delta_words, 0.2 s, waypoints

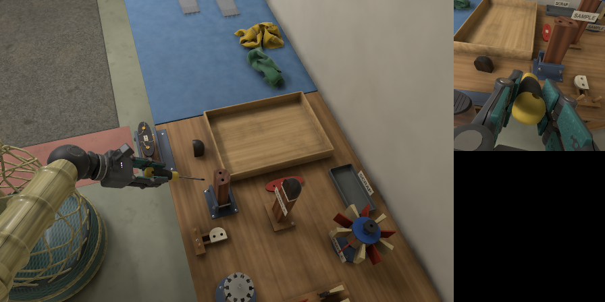R -151 823 436, 74 63 24, 20 14 -97, 31. Base. Camera 983, 4 85 53, 100 -5 0

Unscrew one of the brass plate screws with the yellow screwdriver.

R left 2 up 66 tipaway 6 cw 15 tipleft 21 close 30 B500500500
